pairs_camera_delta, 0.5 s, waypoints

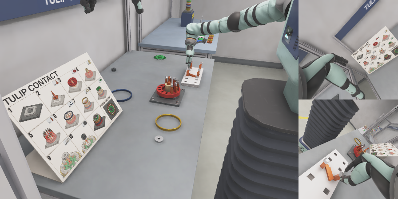R 234 -201 1272, -1 86 51, -30 49 -82, 7, tips 13 25 105, 13 53 106, 6 37 62. L -68 -177 417, -1 86 51, 99 9 -14, 81, tips 13 10 103, 18 -89 104, 3 -89 105. Base. Camera 563, 1 -86 -51

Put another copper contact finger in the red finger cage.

R: position x=+0 y=+16 z=+9 rotation rx=-0.1 ry=+0.5 rz=+0.2 grip=-7 thumb thumb_x=+0 thumb_y=+6 thumb_z=-1 index index_x=+1 index_y=-7 index_z=-1 middle middle_x=+0 middle_y=+0 middle_z=+0 | L: position x=-1 y=+0 z=+0 rotation rx=+0.0 ry=+0.0 rz=+0.0 | base forward=+0 left=+0 turn_left=+0.0
